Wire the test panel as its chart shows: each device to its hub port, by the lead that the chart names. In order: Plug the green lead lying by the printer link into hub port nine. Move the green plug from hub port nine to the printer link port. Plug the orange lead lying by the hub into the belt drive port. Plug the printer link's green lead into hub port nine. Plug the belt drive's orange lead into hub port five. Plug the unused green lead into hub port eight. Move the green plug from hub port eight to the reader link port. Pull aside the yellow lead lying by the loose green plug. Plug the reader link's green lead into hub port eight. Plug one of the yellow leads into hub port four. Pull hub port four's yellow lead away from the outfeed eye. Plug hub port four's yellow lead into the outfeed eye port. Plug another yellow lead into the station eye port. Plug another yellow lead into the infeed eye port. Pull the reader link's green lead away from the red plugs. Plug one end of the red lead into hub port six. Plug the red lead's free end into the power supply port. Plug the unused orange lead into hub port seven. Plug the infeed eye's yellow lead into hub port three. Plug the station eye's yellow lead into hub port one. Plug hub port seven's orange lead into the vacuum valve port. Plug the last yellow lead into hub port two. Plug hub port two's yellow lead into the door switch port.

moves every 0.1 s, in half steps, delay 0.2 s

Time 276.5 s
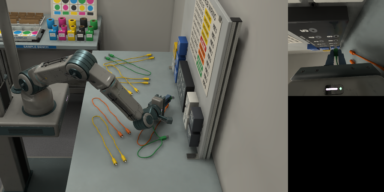C536 R539721558553507584500600492013e446656514

R532502498511502500500
R523500499
R514500500
R510500501
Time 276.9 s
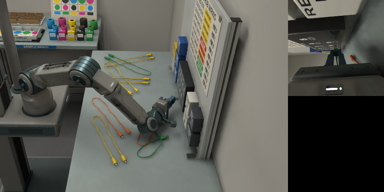C536 R545722557554500584500600500013e449663513

R510500501
R511500503
R513500501
hold
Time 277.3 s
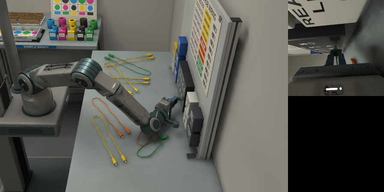C536 R547722557554499584500600501013e451664513

hold
hold
R514500502
R521500504
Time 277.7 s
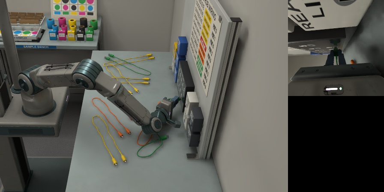C536 R549722557554499584500600501013e451665514

R524500504
R521500507
hold
hold
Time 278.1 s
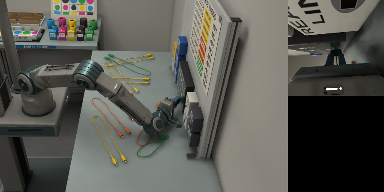C536 R550722557553499585500600501013e452666514

R509500503
R503500503
R500500503
hold
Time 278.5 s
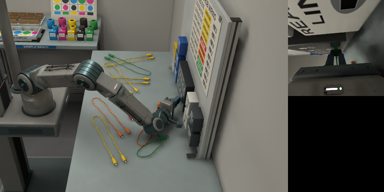C536 R550722557553499585500600501013e452667514

R501500501
hold
R503500500500500500521
hold
R501500501497500500500
R500500500489502500500
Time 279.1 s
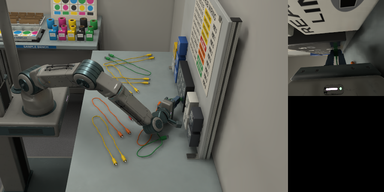C536 R550722557554499584500600501013e452666514

R500500500476502499500e496466524
R501502501456500497500
R501500501439500497500
R500500500425500498500
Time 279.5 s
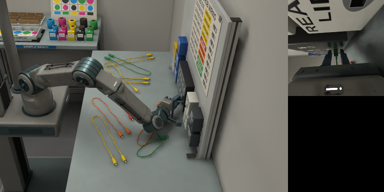C536 R550722557554506584500600493034e451663516

R497498500416500498500
R499500501414500498500
R499500501414500498500
R500502500416500498500
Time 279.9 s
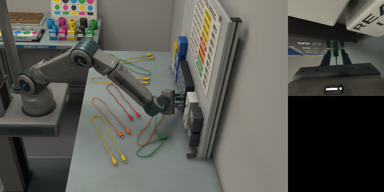C536 R550723557555543572503585447034e447647529

R500500500419500498500
R500500500424502499500
R500498500431502497500
R499498501446500498500
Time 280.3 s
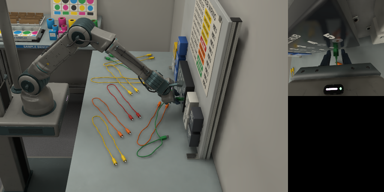C536 R550723557556574537505541409034e442635548

R499500501463500498500
R500502500479502499500
hold
hold
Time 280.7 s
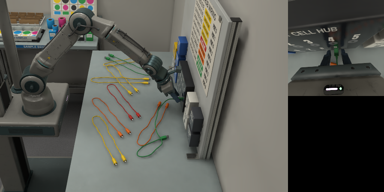C536 R550722558558581506505504400034e440632566

R500500497499500501500
R500500500
hold
hold
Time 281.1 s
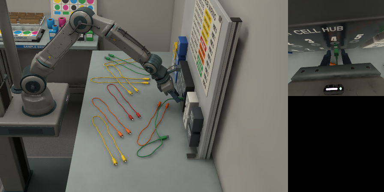C536 R550722557558581502504500400034e440633569

hold
R499500499500500500486
R499498499501500499466
R499498499
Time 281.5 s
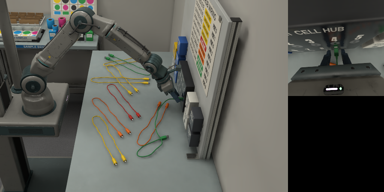C536 R550722558558581502504500400034e440633569

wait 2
R499498499
R494498500
R489498500
R482498499
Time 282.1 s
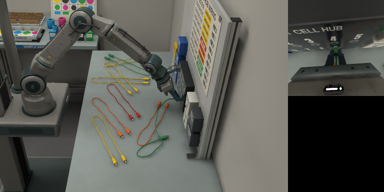C536 R550722557558581503504500400013e440633569

R473498499
R469498498500500503500
R466496498
R452490493
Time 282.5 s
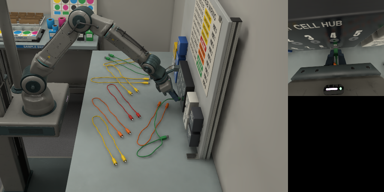C536 R547722557559581503504500400013e438631568

R434482482
R441482446
R462494409
R487506380501500501500e501502435
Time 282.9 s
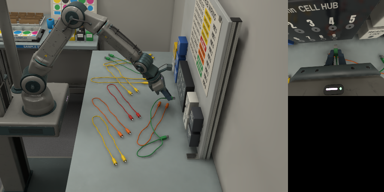C536 R538720555558581502504500400013e430626566

R498508371e514512433
R503508370e520518433
R505510370e520522430
R505510370e521526432
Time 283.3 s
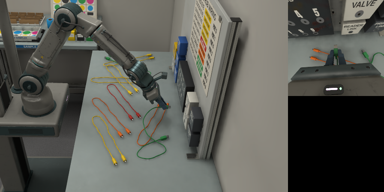C536 R533720534558581503504500400013e429625554

R507512374e524532434
R519518391e533540443
R533524416
R543524449
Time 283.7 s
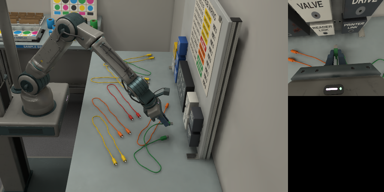C536 R534722508558582503504500400013e433630540

R542520476
R530514495
R520510502
R508504500
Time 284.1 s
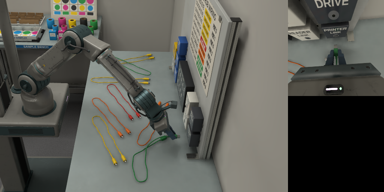C536 R542727495558582503504500400013e441639533

hold
hold
hold
hold
